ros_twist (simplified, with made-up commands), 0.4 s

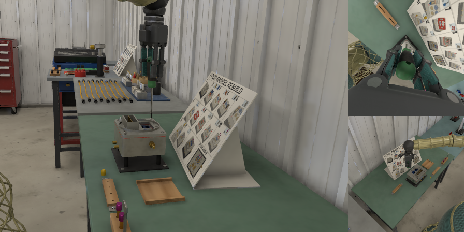R 689 190 273, 0 -1 -100, 88 -47 0, 31. Base. Camera 1010 -857 413, -21 94 -26, 97 24 6

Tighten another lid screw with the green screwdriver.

twist: {linear: {x: 0.006, y: -0.006, z: 0.000}, angular: {x: 0.00, y: 0.01, z: 1.95}}
gripper: {position: 0.000}
cmd_vel: {linear: {x: 0.000, y: 0.000}, angular: {z: 0.000}}
